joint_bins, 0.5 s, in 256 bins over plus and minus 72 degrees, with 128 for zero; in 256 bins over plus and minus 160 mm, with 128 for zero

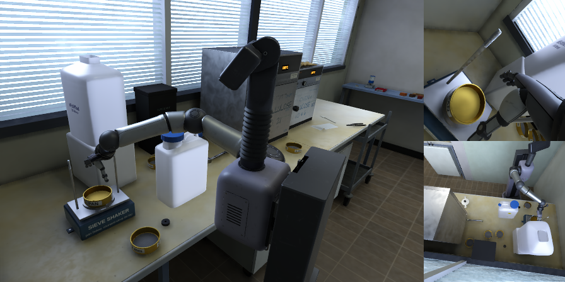R joints 109 3 62 64 -99 -60 75, 640 61 209, 4 -1 -100, 99 -13 4, 81, tips 12 -29 92, 18 107 92, 3 108 93, -11 108 91. Torso joints 740. Base. Camera -181 571 769, 48 -77 -41, -83 -55 5

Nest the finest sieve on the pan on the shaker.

146 132 134 136 138 107 136 255 128 128 128 128 128 128 128 128 128 128 128 128 128 128 128 128
